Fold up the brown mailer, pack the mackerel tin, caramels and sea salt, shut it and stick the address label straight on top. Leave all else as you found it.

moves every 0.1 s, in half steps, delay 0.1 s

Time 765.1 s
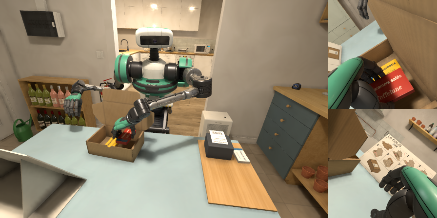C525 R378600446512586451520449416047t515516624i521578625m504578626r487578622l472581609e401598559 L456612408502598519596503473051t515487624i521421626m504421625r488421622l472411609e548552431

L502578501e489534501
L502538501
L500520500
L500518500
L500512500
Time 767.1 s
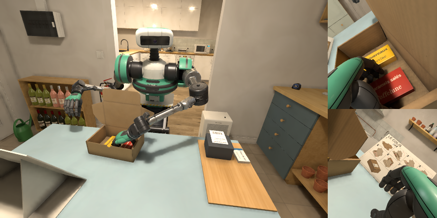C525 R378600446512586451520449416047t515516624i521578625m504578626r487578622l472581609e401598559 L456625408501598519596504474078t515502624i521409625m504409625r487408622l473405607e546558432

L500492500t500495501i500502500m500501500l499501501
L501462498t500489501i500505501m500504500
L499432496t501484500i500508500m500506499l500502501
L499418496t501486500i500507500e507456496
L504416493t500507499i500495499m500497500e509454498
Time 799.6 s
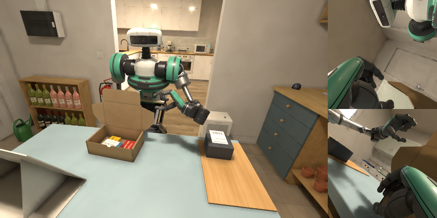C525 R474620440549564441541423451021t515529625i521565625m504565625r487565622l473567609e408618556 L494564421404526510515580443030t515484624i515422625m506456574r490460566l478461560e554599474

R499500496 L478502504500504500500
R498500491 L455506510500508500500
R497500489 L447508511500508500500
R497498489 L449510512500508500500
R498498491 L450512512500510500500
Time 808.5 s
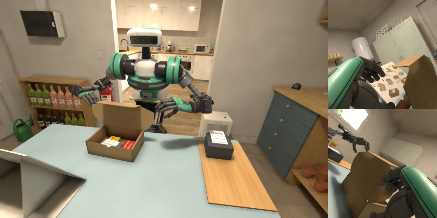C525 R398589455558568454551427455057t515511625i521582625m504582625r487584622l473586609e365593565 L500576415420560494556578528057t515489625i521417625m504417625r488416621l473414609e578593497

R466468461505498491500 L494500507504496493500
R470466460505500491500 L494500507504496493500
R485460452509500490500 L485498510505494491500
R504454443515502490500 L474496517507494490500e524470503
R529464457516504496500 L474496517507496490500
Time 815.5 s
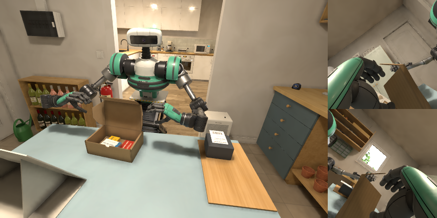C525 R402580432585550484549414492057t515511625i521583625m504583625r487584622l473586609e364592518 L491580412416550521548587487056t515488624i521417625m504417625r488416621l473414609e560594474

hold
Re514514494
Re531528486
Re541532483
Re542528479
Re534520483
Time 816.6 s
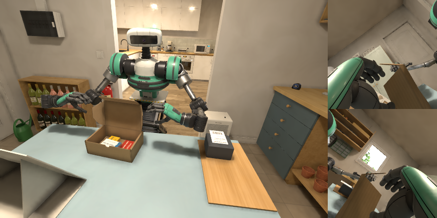C525 R402580432585550484549413492057t515511625i521583625m504583625r487584622l473586609e374599513 L491580412416550521548587487056t515488624i521417625m504417625r488416621l473414609e560594474

R498492499540526528500t500505500i500495500m500495500r500495500l500495500 L499492498523476457500t500495500i500505500m500505500r500505500l500506500
R498490501546530534500l500495500 L501488498527472450500i500505500m500505500l500506500e564450510
R498492501546530534500t500504500i500495500m500495500r500495500l500495500 L499490498525470449500t499496500i500505500m500505500r500505500l500505500
R499492498547532533500t500504500i500495500m500495500r500495500l500496500 L499492496525470449500t499496500i500504500m500504500r500505500
R499492496545532532500t499500500i500499500m501500500 L497492495527470452500t500498500i500501500m500501500
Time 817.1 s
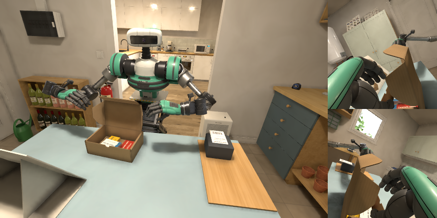C525 R400579432563578491563443447044t515517625i521576625m504576625r487576622l473578609e362592521 L491579411440578519580557520043t515483624i521424625m504424625r488423622l473423609e574582475

R499494498545534530500t500506499i500497500m500499500 L497494497528466454500t501492499i500504499m500502499
R500494500545538526500t500502500i500499500m500499500 L499494498529462457500t500499500i500501500m500501500
R501496502542542519500t500505500i500497500 L499496502531458465500t500494499i500504500m500503500
R503498505541548510500t500499500i501500500 L498498506533454474500t500502501i500499501m500500501
R503502509535552500500i500501500 L499502510531448486500i500499500
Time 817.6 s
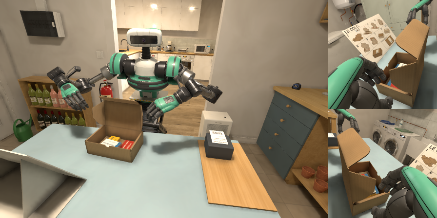C525 R400579432545589507544485411037t515521624i521573625m504574625r487575622l473577609e354580522 L491579411462589527578515560035t515477624i521428625m504427625r488425622l473424609e578570473

R504504514526556491500i500501500 L502502515526444495500
R507504519517558484500 L502504521523442507500
R508504523512560481500 L501504523521442514500
R510506522511560478500 L501506523520442516500
R510508522511560476500 L499506525520440516500
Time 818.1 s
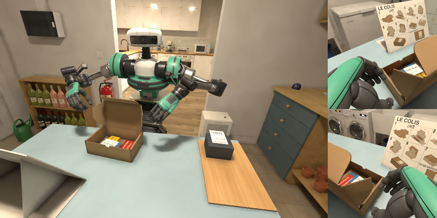C525 R402580437559580494490499400040t515519624i521574625m504574625r487575622l473577609e349575538 L491580416444580521535500594039t515480625i521426625m504426626r488425622l473424609e589561484

R511508520511560476500 L497506524520440516500
R517506520511560478500 L493506525518442516500
R535506510508554481500 L476506526517448513500
R548504501507544483500 L459506525516458511500
R534502498505524489500 L467502511510474507500e483536472
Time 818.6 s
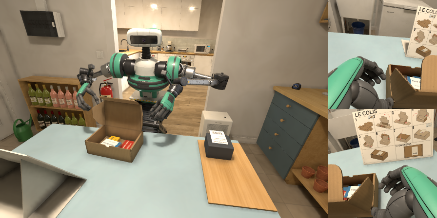C525 R410582439564570468445514418040t515519624i521574625m504574625r487575622l473577609e349576543 L485582422429570501487486598039t515480625i521426625m504426626r488425622l473424609e591558487

R511500497501508496500 L487500500503490503500e493510488
R502500501
hold
R502498501 L498498501
R514500494 L485500502
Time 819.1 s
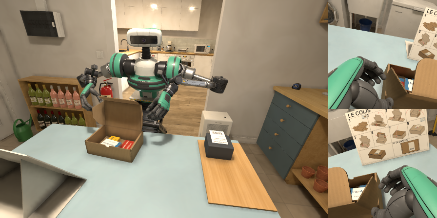C525 R412582439564569466442515420040t515519624i521574625m504574625r487575622l473577609e350577541 L484582422428569498483485597039t515480625i521426625m504426626r488425622l473424609e590560485

R529500488 L470500504
R537500486 L462498503
R539498487 L459498505
R539498489 L459500505
R534498485502500499500 L462500501502500501500
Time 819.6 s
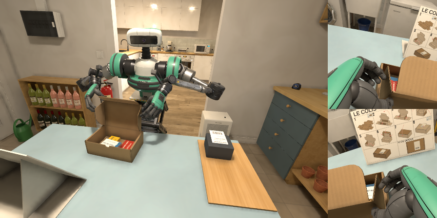C525 R421582436564569467442515420040t515519624i521575626m504574625r487575622l473577609e354583530 L474582423428569498483485597039t515480625i521426625m504426626r488425622l473424609e582570477

R514500473509502498500 L473500484509500498500
R497502460516500496500 L484502462516500496500
R489508453521500494500 L489508453520502495500
R489512453523500494500 L489514453523500494500i500501500
R490518457523500494500i501499500 L490518455523500494500t500500499
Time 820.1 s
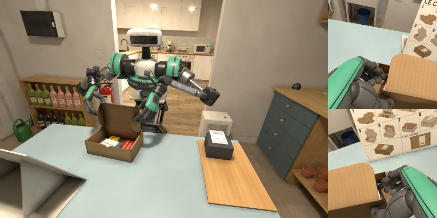C525 R421583426567571477442529424040t515519624i521574625m504574625r487575622l473577609e359586516 L469583415430571509483471594040t515481625i521426625m504426626r488425622l473424609e571574467

R489522459523500494500t500501500 L490520457523500494500
R491526460523500494500 L489526459523500494500t499499499
R490530462522500496500 L490530462523500494500i500500501
R492534464522500496500 L492534464523500494500
R493536467524500495500t500502500 L493536469523498494500
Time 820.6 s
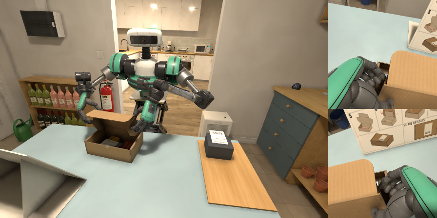C525 R419590416570571492445548432041t515518624i522574625m504574625r487575622l473577609e365585505 L467590405434571525481452586041t515482624i521426626m504426626r488425622l473424609e560576460

R494538471524500495500 L491540472523498494500t500498500
R497538476522500496500t499503500 L493538475521500494500
R498524487513500498500i499500499 L496524486514500496500i500501499
L499508496
Rt499503500 Lt500497500i501501499
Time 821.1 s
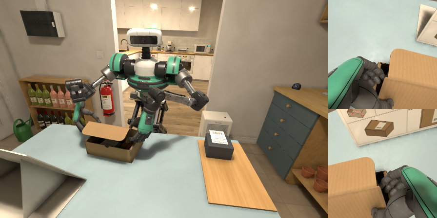C525 R418598411573568504447560440041t515518625i521575625m504574625r487575622l473577609e369584499 L466597400436568536479440577041t515482624i521425625m504426626r488425622l473424609e553576456

Rt499504500 L499500502
Ri500498500 Li501502500
L500500500t499500501i500499500m500497500r499497500l500497500
Ri501497500 L507480496493506496500t499507501i500493500m500491500r499492500l500493500
L515458490484514491500t499514500i500486499m500487499r500487500l500488500
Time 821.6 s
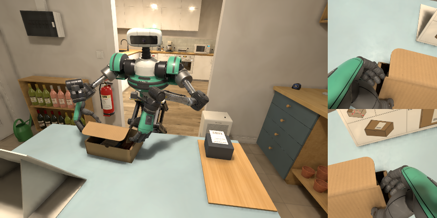C525 R418597411573569503447560440041t515519625i521575625m504574625r487575622l473577609e369584499 L467596400438570535479442579046t515483625i521422625m504422626r487422622l473420609e553576456

Ri501497500 L510456488479520487500i500486499
Ri500497501 L501470490475522484500t500507499i500489499
Rt499504499 L494478492473522484500i500498500l500499500
L492480493473524484500i500503501l500499500
L492484493475524484500
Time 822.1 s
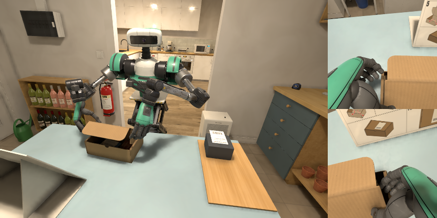C525 R418597412573569503447559440040t515519625i521574626m504574625r487575622l473577609e369584499 L468588397455585528490464593068t515494624i521410625m504412625r488412622l472410609e552570453

L492484493475522484500
Ri500498499 L493484496473522484500i500501500e498480493
L493484496473524484500
Rt499505499 L493486494473524484500
L491486495473522484500
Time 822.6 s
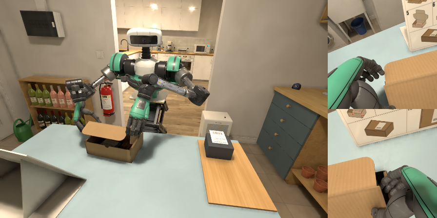C525 R418597412573569503447559440040t515519624i521574625m504574625r487575622l473577609e369584499 L467585395474596514508487599067t515494624i521412625m504412625r488412622l472410609e551566451

L491484495475522484500
L489486495475524484500
L487488496473524484500
L482490499473522484500
Ri499499499 L460494503479518486500
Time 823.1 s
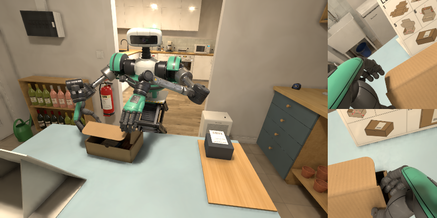C525 R418597412573569503447559440040t515519624i521574625m504574625r487575622l473577609e369584499 L464581393490599494529508595067t515494624i521412625m504412625r488412622l472410609e550564450

L436504510484514489500
Rt499505500i500499500 L414514516491508495500
L405518520496504499500e426500482
L433514516
hold
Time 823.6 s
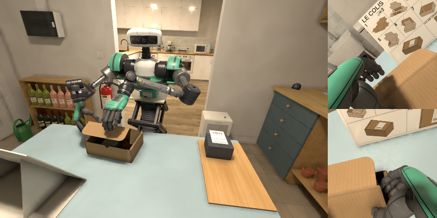C525 R417597412573569503447560440040t515519625i521574625m504574625r487575622l473577609e369584499 L444584396495599487536514592067t515494624i521412625m504412625r488412622l472410609e535564446

L500500500
Ri500498500
L500500500
Rt499505499
hold
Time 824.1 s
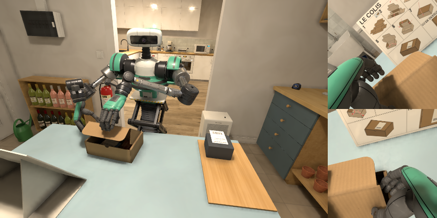C525 R418597412573569503447559440039t515520624i521574626m504574625r487575622l473577609e369584499 L444584396495599487536514592067t515494624i521412625m504412625r488412622l472410609e535564446

L500500500
hold
L498500499
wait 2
Rt499504499 L501510502
L502522507
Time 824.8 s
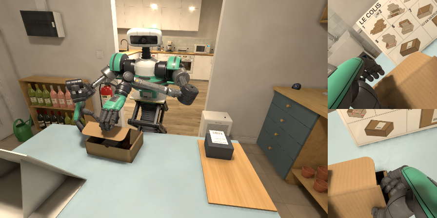C525 R418597412573569503447559440039t515520624i521574626m504574625r487575622l473577609e369584499 L444585396495599487536514592067t515494624i521412625m504412625r488412622l472410609e535564446

L502526507
L500524506502500499500
L500524506512500495500
R496498501 L502526509521500492500
R476486505 L502524513521500492500t501499500
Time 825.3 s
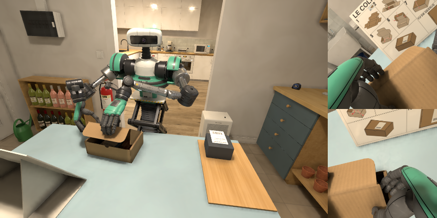C525 R417597412572569503446559440038t514521624i521574626m504574625r487575622l473577609e369584499 L444592399498600495536505593068t515494624i521411625m504412625r488412622l472410609e534566447

R451474511i501497499 L504522516514500494500
R437480515t500498500 L504522516512500495500i500502500
R432494518t501497501i500501500 L502524513512500495500t500500501
R430502517t501497501 L499526502517500492500
R430504517 L498528493522500490500i499503501
